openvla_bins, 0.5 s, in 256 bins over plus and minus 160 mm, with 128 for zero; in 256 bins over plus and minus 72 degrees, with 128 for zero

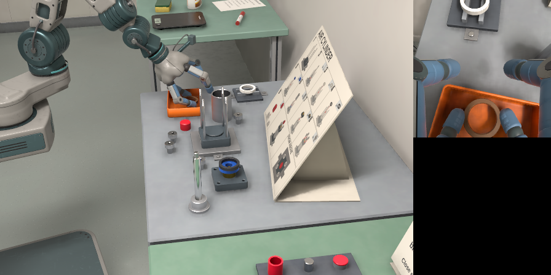R -28 -137 1665, 63 58 52, -35 80 -48, 73, tips 0 -48 158, 47 0 157, 0 44 157, -44 0 157. Base. Camera 767, -4 -86 -51

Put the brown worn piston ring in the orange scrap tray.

129 127 128 128 128 128 125 128 125 128 132 128 128 128 136 130 119 128 130 128 128 128
